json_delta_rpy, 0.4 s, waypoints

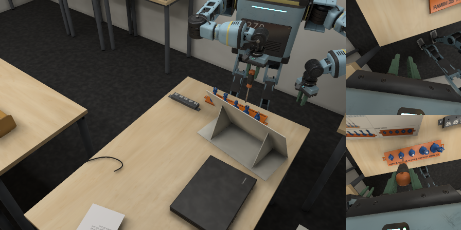R 398 7 1009, 1 1 -100, -23 -97 -1, 31. L 328 277 865, 0 0 -100, -71 -71 1, 21. Base. Camera 1688 98 1898, -67 -27 -69, -37 93 0

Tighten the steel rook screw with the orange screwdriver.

{"right": {"position": {"x": 1.7, "y": 10.8, "z": -0.1}, "rotation": {"roll": 0.0, "pitch": -0.5, "yaw": 32.0}, "grip": 0.00}, "left": {"position": {"x": 0.0, "y": -0.1, "z": -0.3}}, "base": {"forward": -0.1, "left": -0.1, "turn_left": 0.0}}
